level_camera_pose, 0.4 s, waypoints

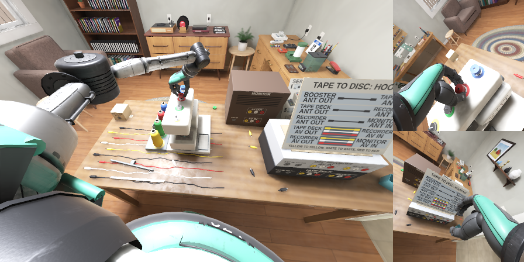R 475 99 62, 5 99 13, 33 -14 93, 44, tips 16 17 125, 24 76 125, 6 76 125, -10 40 66, -21 39 59. L -81 380 552, -1 100 0, 90 1 -43, 21, tips 16 -28 124, 24 -62 125, 6 -66 125, -10 -40 63, -21 -39 57. Base. Head 20 48. Camera 643, -1 77 64, 100 2 0
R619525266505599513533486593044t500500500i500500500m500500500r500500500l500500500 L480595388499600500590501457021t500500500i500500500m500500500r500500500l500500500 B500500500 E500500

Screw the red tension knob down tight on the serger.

R619525265505599513533486593044r500500499 L480595388498600500534501406006t499487497i499507498m500506498r500500495l501499497
